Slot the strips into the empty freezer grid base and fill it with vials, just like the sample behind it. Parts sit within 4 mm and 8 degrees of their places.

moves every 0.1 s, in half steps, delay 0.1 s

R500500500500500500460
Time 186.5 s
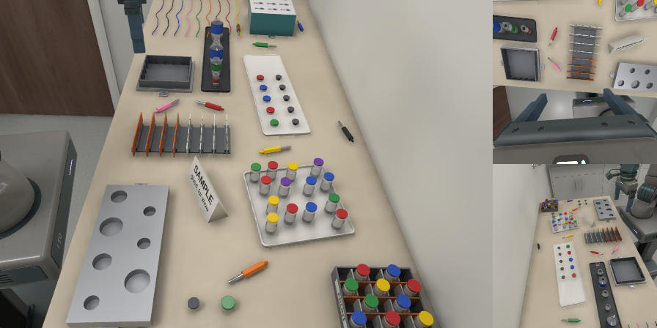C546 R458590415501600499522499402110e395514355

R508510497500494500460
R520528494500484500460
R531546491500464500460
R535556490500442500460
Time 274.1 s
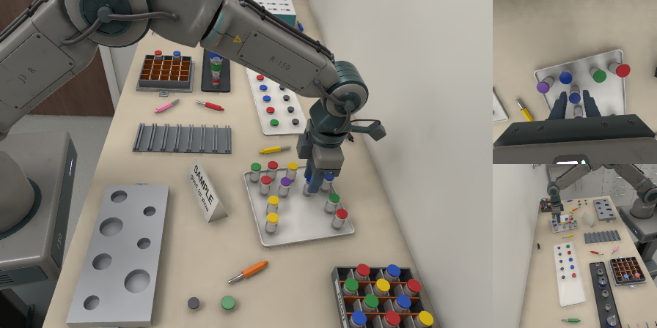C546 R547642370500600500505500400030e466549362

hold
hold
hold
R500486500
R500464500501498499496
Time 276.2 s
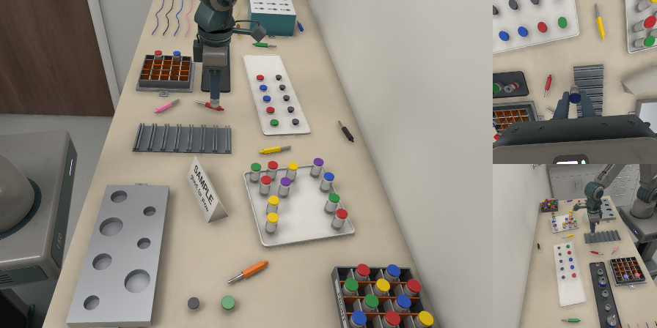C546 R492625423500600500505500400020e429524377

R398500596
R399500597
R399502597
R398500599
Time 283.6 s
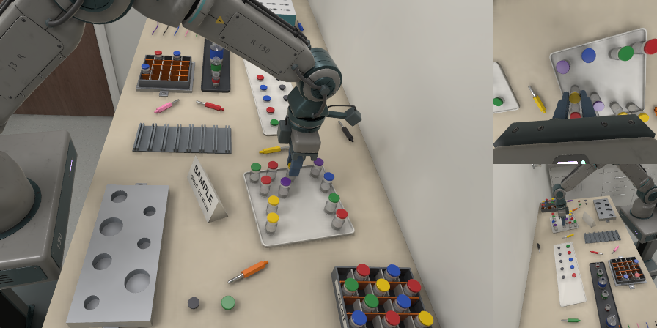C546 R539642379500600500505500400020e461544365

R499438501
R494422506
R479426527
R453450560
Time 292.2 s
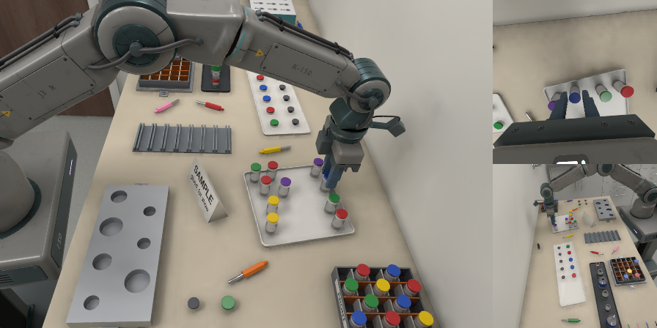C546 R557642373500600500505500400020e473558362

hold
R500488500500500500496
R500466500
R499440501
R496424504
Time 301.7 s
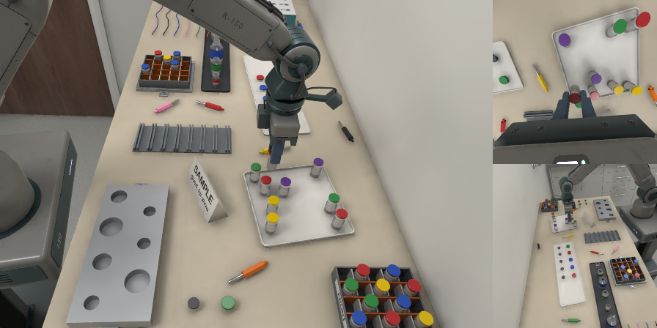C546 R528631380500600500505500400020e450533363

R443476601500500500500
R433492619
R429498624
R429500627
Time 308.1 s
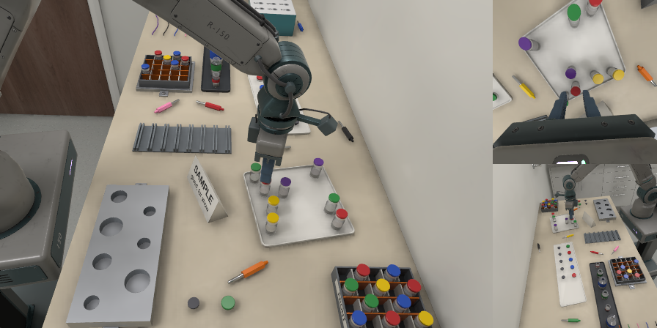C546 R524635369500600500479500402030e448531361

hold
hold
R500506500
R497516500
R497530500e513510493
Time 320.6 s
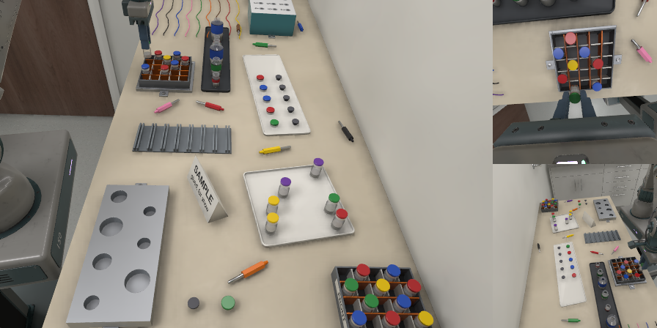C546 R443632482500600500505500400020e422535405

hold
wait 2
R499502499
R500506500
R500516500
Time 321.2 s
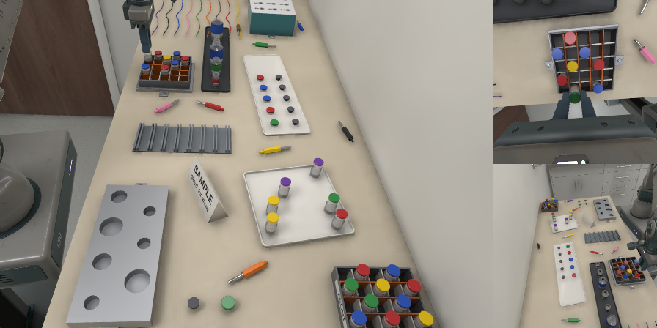C546 R444633482500600500505500400020e423535405

R500524500
R500528500
R500526500
R501528499
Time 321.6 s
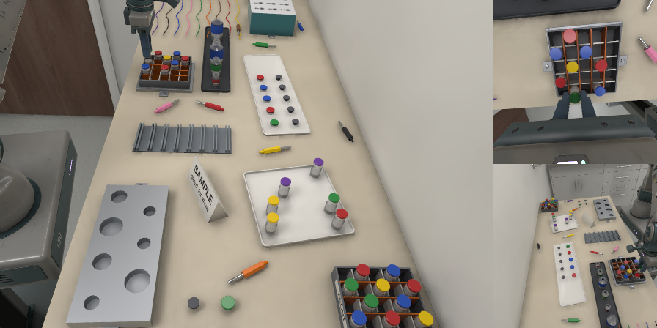C546 R444638482500600500505500400020e424537407

R501526499
R500516500
hold
R499504499
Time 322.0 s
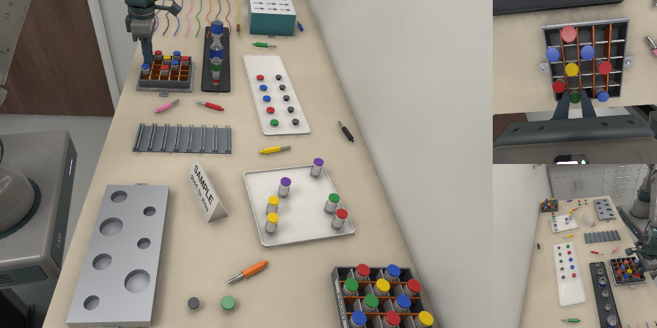C546 R444642482500600500505500400020e424538408

hold
hold
R500504500499500501510
hold
hold
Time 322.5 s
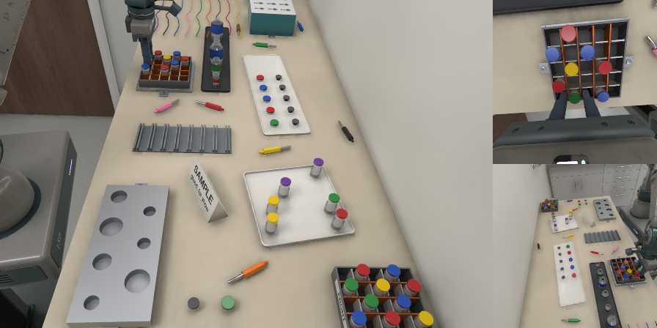C546 R444642482500600500505500400030e424538408

hold
R499486499
R500466500
R511450483
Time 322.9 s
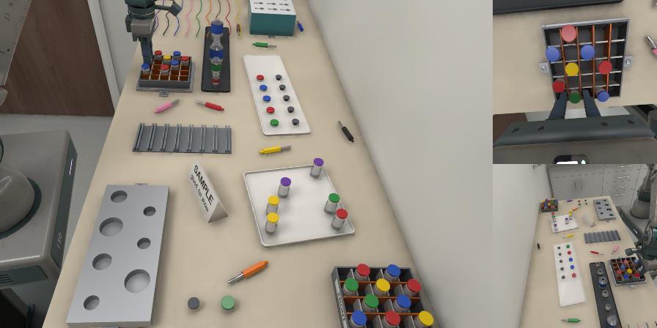C546 R444641482500600500505500400030e424538408

R529448456
R552462422
R567480397
R577496385
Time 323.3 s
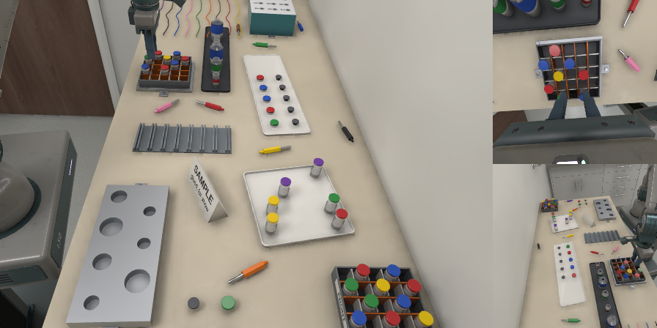C546 R451632471500600500505500400030e424532400

R579500382
R579500382
R579500382
R579500379
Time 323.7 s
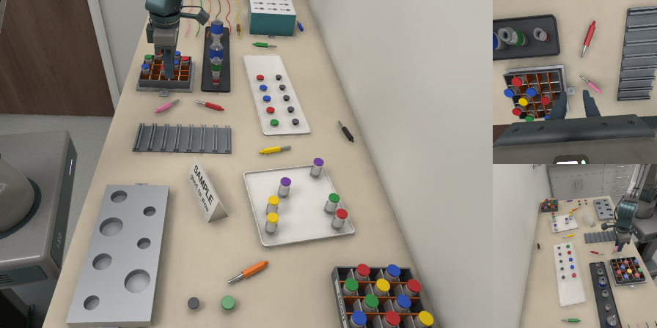C546 R466632448500600500505500400030e426526387

R579500379501502499500
R578500380
R579498382499500499500
R581500383
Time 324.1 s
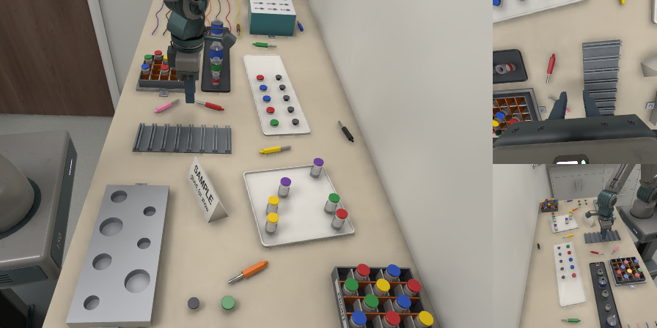C546 R482632423500600501505501400030e428523376

R579500382
R581500380
R579498382
R579500382
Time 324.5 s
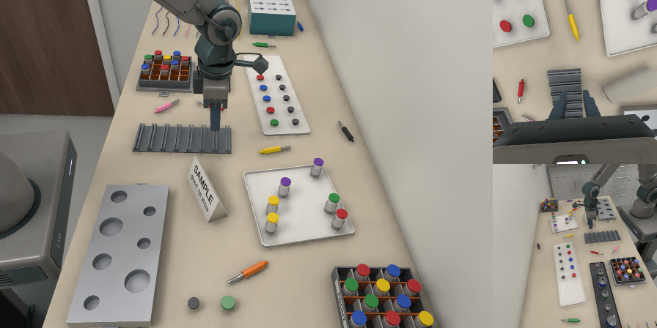C546 R498632400500600500505500400030e432523368

R579500382
R579500382
R579500382e543522453
R571502390
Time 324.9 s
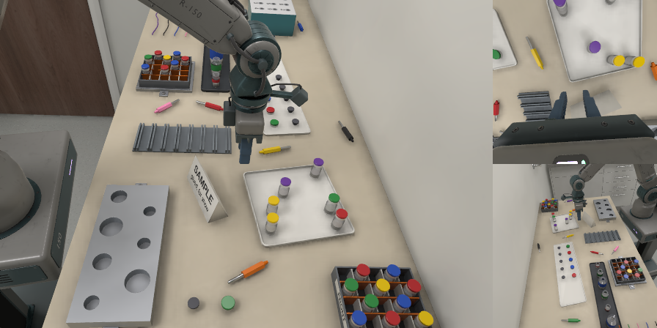C546 R514632376500600500505500400030e440526360

R564504403
R549508427
R535516450
R520516472501500499500
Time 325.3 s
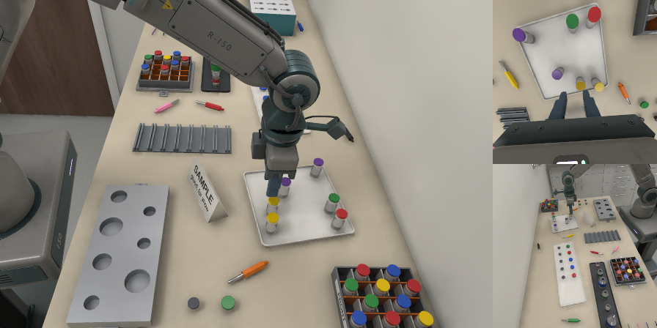C546 R526633358499600500505500400030e448531353

hold
R501502499
hold
hold
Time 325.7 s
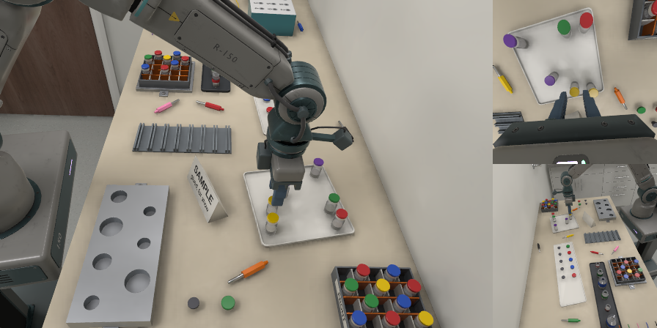C546 R527635355500600500505500400030e450533351

R497508500
R497516500
R499530501
R500536500
R500528500
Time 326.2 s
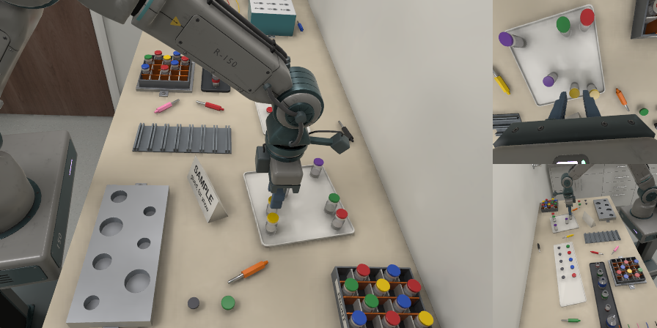C546 R527638355500600500505500400030e451534351

hold
hold
hold
R500500500500500500487
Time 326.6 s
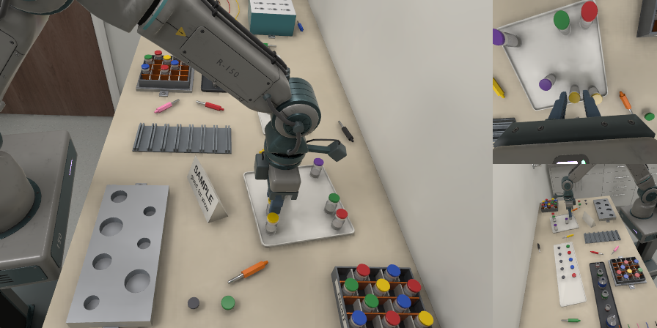C546 R527642356500600500505500400030e453535351

hold
hold
hold
R500496500
R500476500500500500496
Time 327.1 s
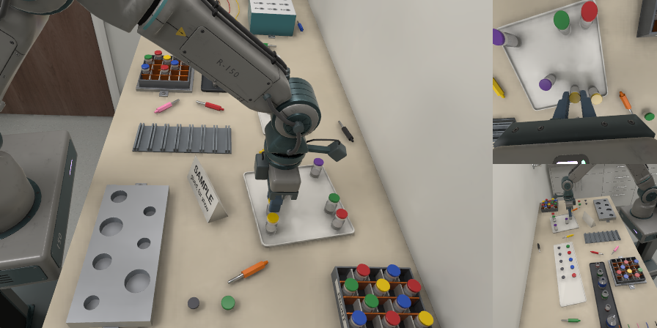C546 R527642356500600500505500400020e453535351

R499452501
R496428504
R490422513
R469436546
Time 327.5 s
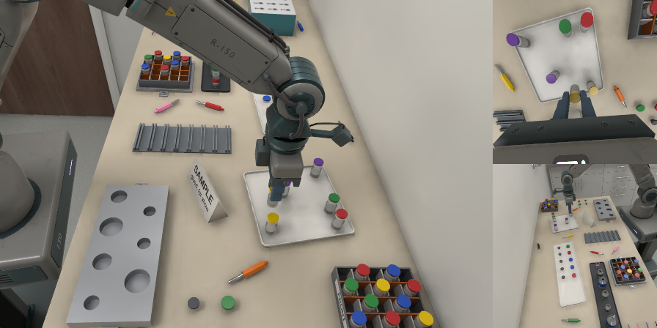C546 R527631356500600500505500400020e449532351

R444462580
R426484604
R419496611
R416500614
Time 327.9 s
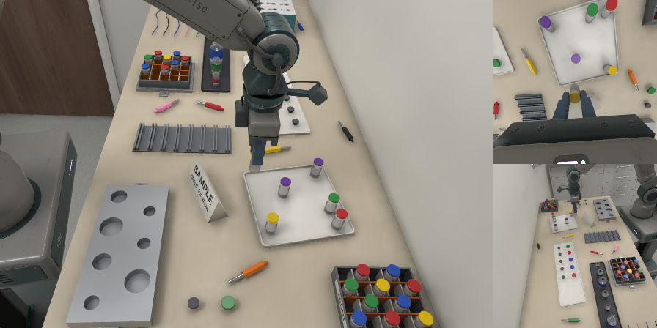C546 R515624372500600500505500400020e439526356

R416500617
R416500617
R416502617
R418502615499500501500
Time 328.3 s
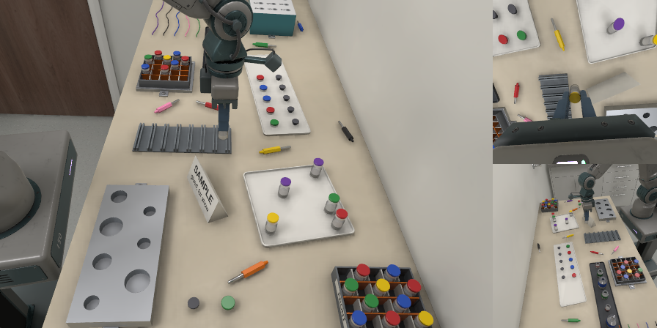C546 R499624395501600500505500400020e430522363

R416500617
R418500615
R418500615
R418500615
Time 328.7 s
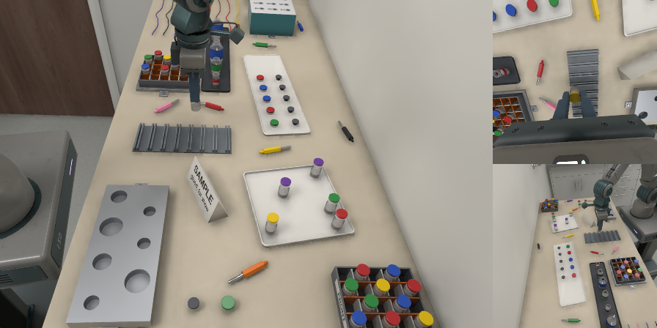C546 R482624419500600499505499400020e424521369

R416502617
R416502614
R418502613
R423502607
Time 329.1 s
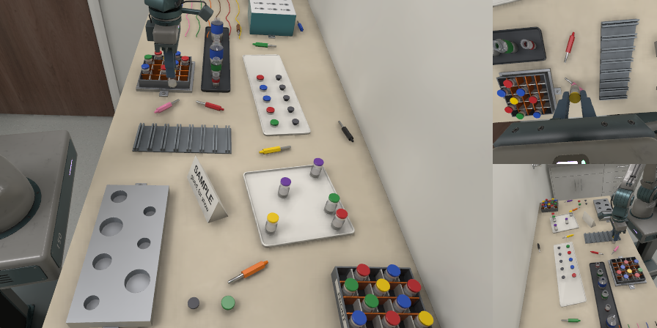C546 R465625442500600499505499400020e422522378

R430506597
R446516576
R464526551
R482536527
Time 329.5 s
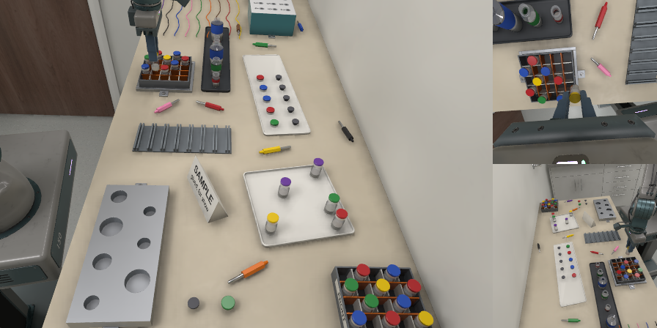C546 R453627460501600499505499400020e422525388

R494538511
R499526501
hold
hold
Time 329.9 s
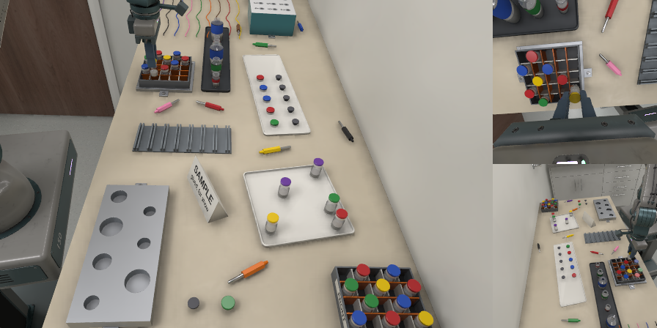C546 R451633463500600500505500400020e424528393

R501500499
hold
hold
R500502500
R500508500
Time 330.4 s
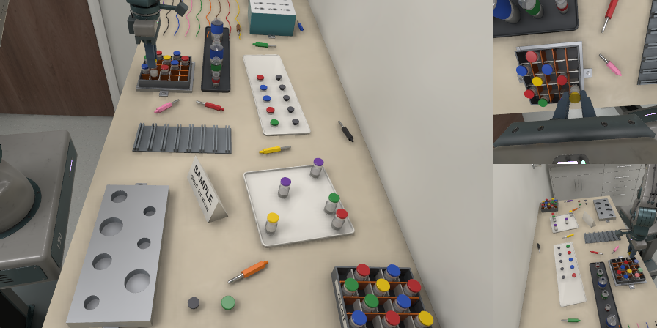C546 R451633463500600500505500400020e424528393

R500516500
R501524499
R501526499
R500528500
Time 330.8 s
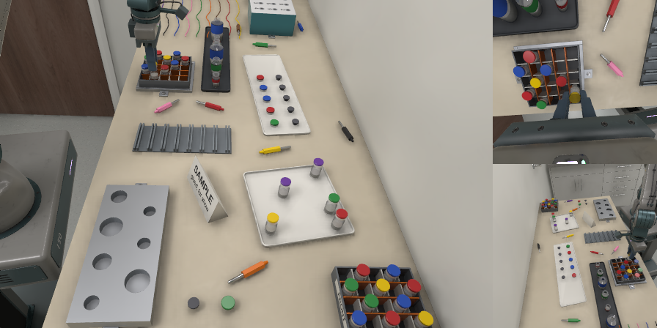C546 R451636463500600500505500400020e425529394

R499528499
R500526500
R500516500
hold
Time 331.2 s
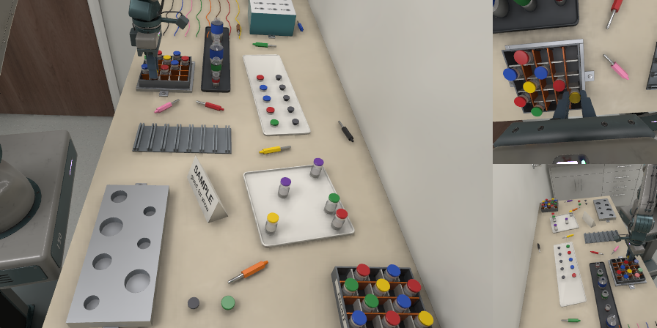C546 R451642463500600500505500400020e426531396

hold
R500506500499500501510
hold
hold
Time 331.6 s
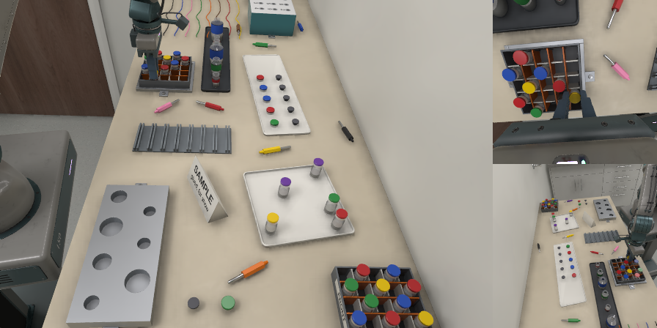C546 R451642463500600499505499400020e426531396

hold
hold
hold
R500486497
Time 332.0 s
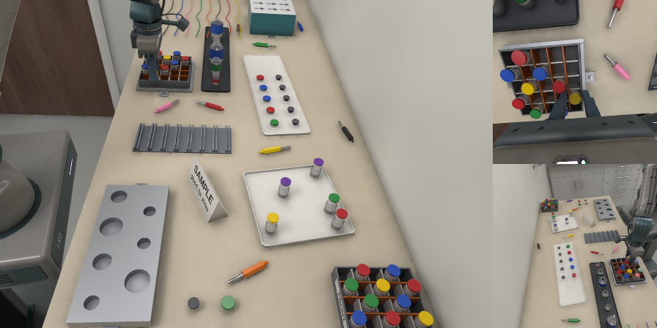C546 R451643463500600499505499400030e426531396

R500464497
R511450483
R531450454
R553464420
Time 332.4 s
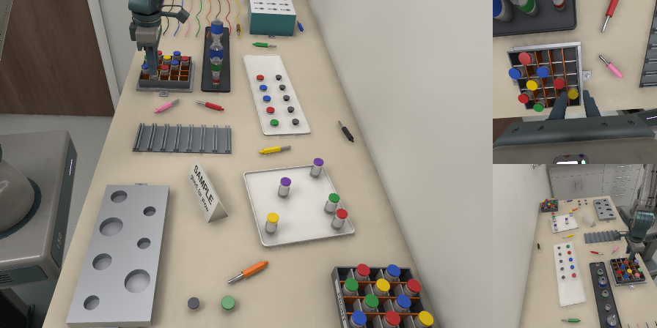C546 R452636460500600499505499400030e425529394

R567482395
R575494383
R578500378
R578500378500502500500
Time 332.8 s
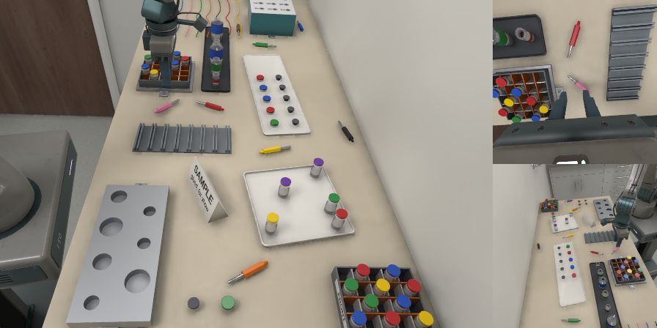C546 R466632440500600499505499400030e424524382

R579500379
R579500379501500499500
R579500379
R578498378
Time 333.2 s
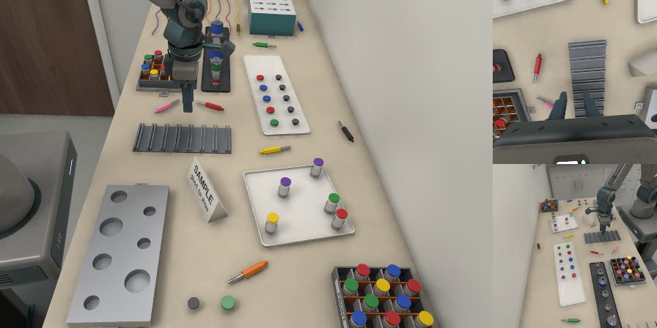C546 R482632415500600500505500400030e426521371

R579500379e526504459
R578500380e532508459
R579500379
R577498379
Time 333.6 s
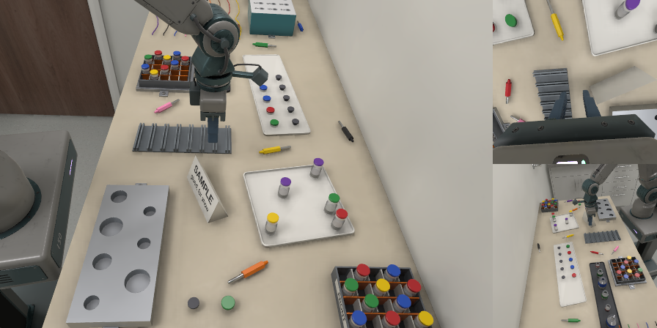C546 R497632390500600500505500400030e430522363

R578500378
R579500379
R578500380
R572502389
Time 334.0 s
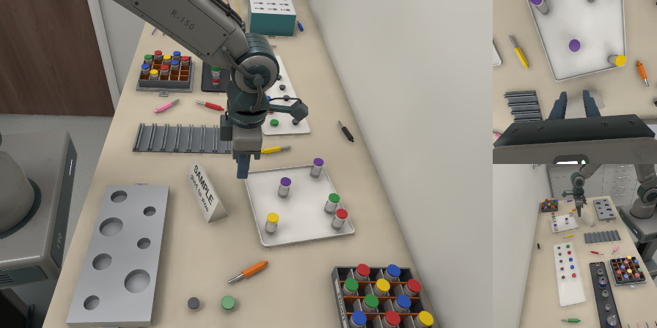C546 R513632366500600500505500400030e438525355

R561504403
R549508425
R533514449
R520516472
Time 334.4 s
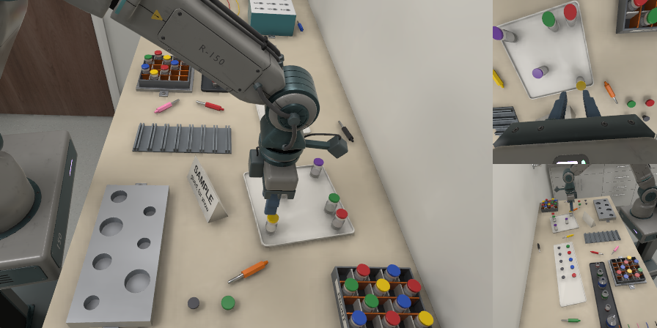C546 R524633348499600500505500400030e447531348

hold
R501502499
hold
hold
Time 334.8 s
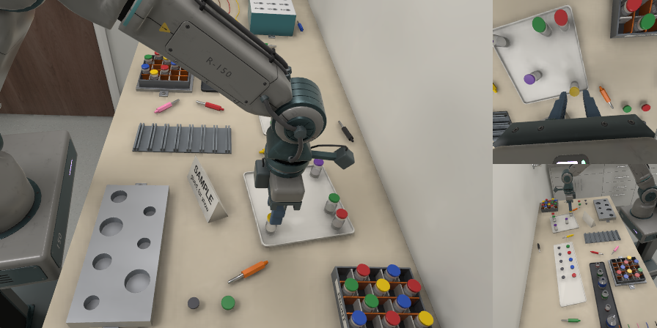C546 R526635345500600500505500400030e449533346

R501508501
R501516501
R500530500
R499538499
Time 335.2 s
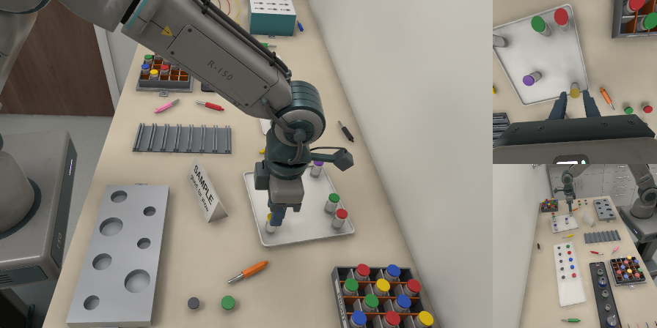C546 R526637345500600500505500400030e450533347

R500528500
hold
R500500500
hold
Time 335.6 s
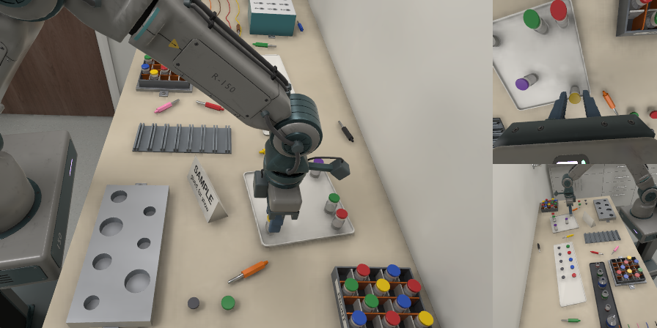C546 R526642345500600500505500400030e452535346

hold
R500500500500500500487
hold
hold
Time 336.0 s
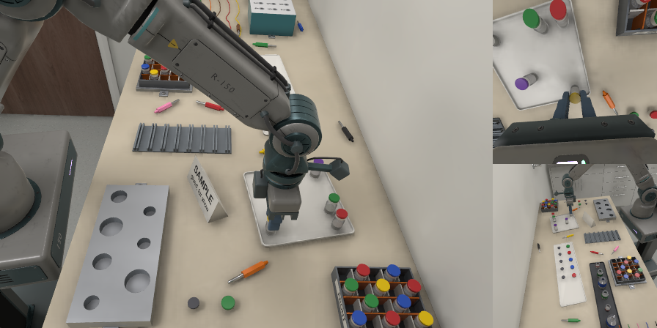C546 R526642345500600500505500400020e452535346

hold
R500486500500500500496
R500462500
R499436504
R496420510
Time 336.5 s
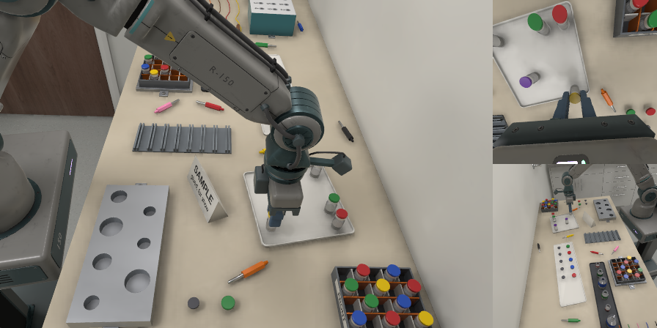C546 R526637345500600500505500400020e451534347

R483428537
R465450575
R449476609
R443492626
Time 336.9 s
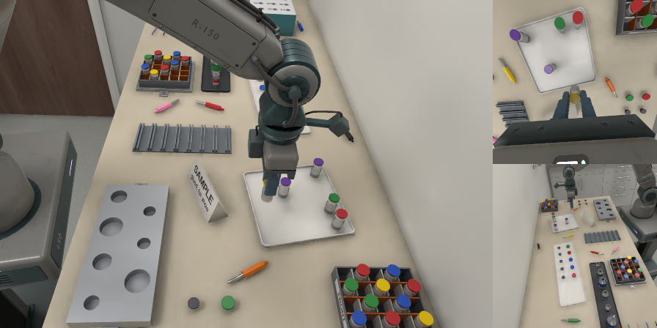C546 R522625355500600500505500400020e443528350

R441500632
R439502634
R439500634
R439500634
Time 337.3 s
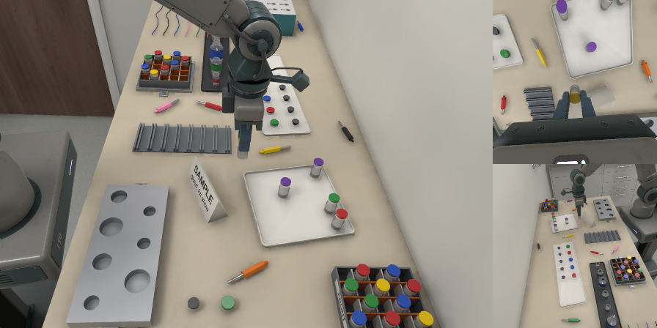C546 R510624382500600499505499400020e436524359

R439502634
R441502635
R441500635
R441500632
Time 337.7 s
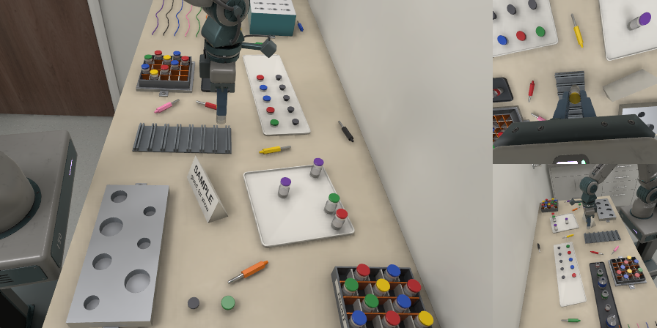C546 R498625409500600500505500400020e432523367

R439502634
R439500634
R439500634e509520554
R441500632
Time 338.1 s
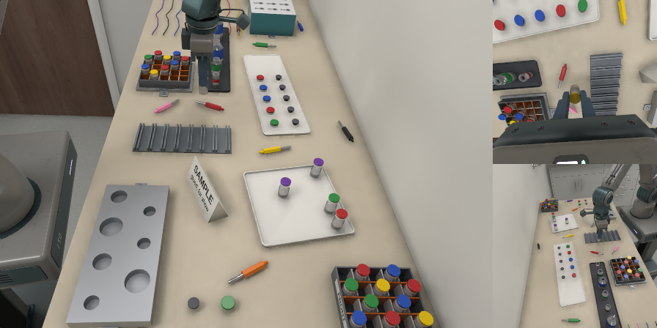C546 R486625436500600500505500400020e431525378

R445502628
R446504621
R453510602
R465520578
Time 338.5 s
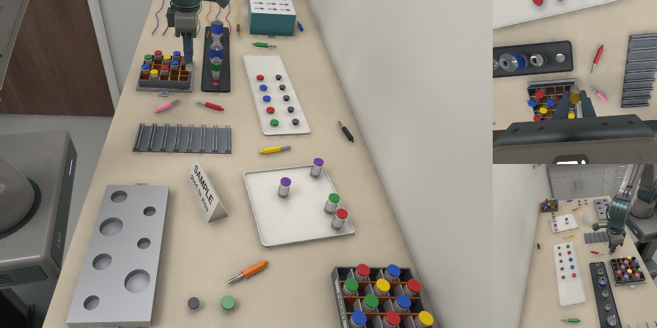C546 R475625461501600500505500400020e433531390

R479532547
R490540521
R497534506
hold
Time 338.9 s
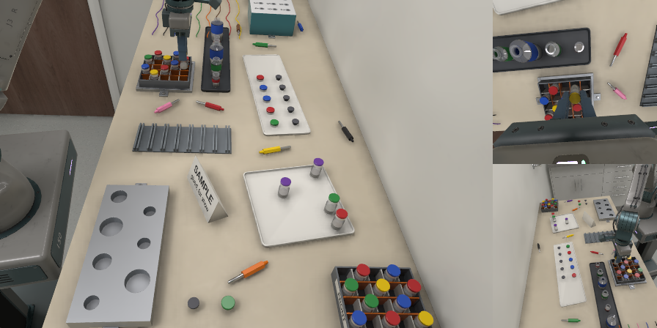C546 R471632470501600500505500400020e434536398

R501504499499500501500
hold
hold
R500504497
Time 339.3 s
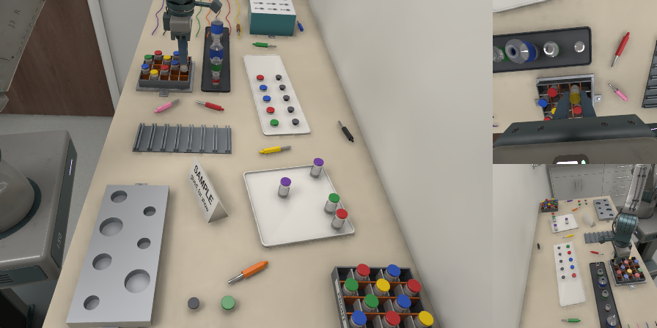C546 R471633470500600499505499400020e435537399

R500508497
R500516497
R500522500
R500528500
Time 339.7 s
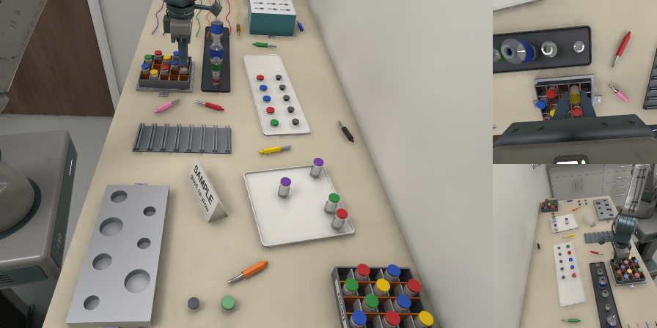C546 R471635470500600499505499400020e435537399

R500528500
R500528500
R500526500
R500518500
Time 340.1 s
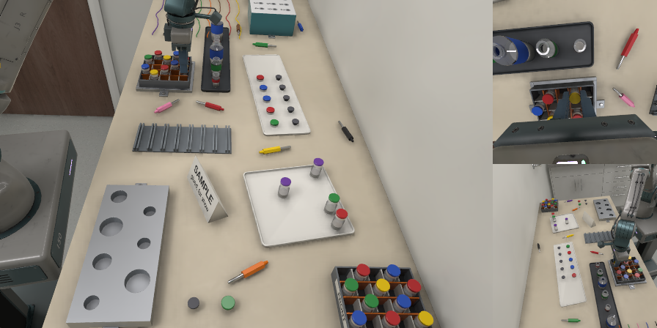C546 R471641470500600499505499400020e436539401

hold
hold
R501504499500500500510
hold
